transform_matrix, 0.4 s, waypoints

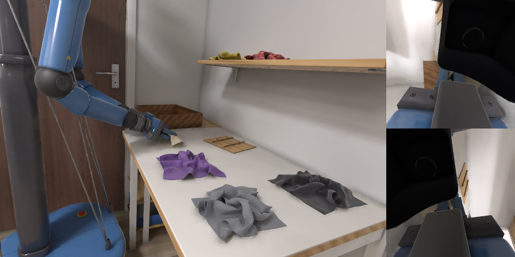R 443 -169 30, 92 -12 -38, 38 -5 93, 14. L 460 -51 30, 92 -13 -37, -37 6 -93, 15. Base. Camera -46 -1047 336, 55 80 -25, 83 -54 8
right matrix: 0.135 0.375 0.917 0.443 0.991 -0.054 -0.124 -0.169 0.003 0.925 -0.379 0.030; gripper: 0.014
left matrix: -0.141 -0.369 0.919 0.460 -0.990 0.058 -0.128 -0.051 -0.006 -0.927 -0.374 0.030; gripper: 0.015
base: 0.000 0.000 0.000

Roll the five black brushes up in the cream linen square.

right matrix: 0.135 0.374 0.918 0.453 0.991 -0.054 -0.124 -0.171 0.003 0.926 -0.378 0.031; gripper: 0.011
left matrix: -0.143 -0.370 0.918 0.469 -0.990 0.062 -0.130 -0.052 -0.009 -0.927 -0.375 0.031; gripper: 0.013
